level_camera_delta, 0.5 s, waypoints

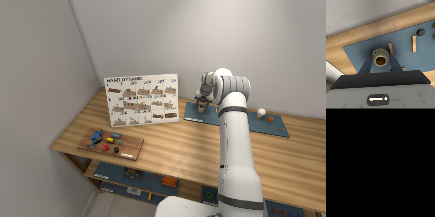R 259 694 710, 0 100 0, 92 0 -40, 50. Base. Camera 730, 0 71 71, 100 0 0

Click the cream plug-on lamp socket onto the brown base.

R500500500500500500450
